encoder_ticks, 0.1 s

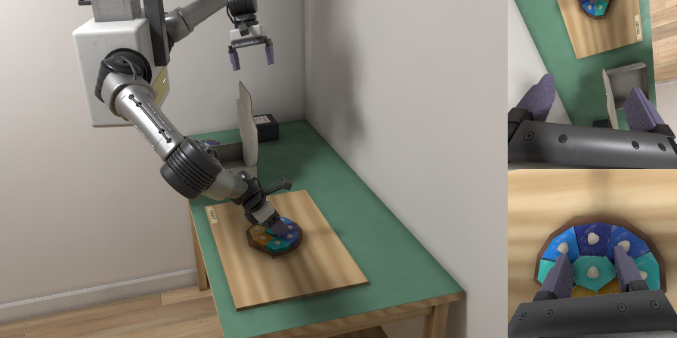R joints 68 55 -119 119 9 -46 -96, 422 -234 56, 53 21 -82, 36 -93 -1, 56. L joints 116 27 -93 125 -75 71 -5, 369 10 456, 13 -24 -96, -96 20 -18, 94. Torso joints 512. Base. Camera 437 -1509 877, -5 89 -45, 100 3 -5
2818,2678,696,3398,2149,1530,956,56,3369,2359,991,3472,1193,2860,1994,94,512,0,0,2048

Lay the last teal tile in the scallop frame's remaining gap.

2818,2678,696,3398,2149,1530,956,71,3369,2359,991,3472,1193,2860,1994,94,512,0,0,2048
